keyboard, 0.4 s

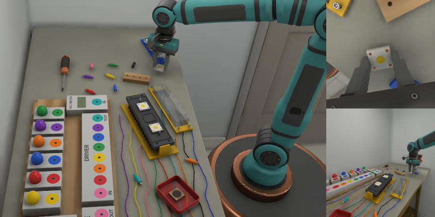R 84 929 1325, 0 100 -1, -95 0 33, 34. Camera 971, 7 65 75, 99 -10 0

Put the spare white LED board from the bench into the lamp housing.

> a1 r33 s3 q1 x34
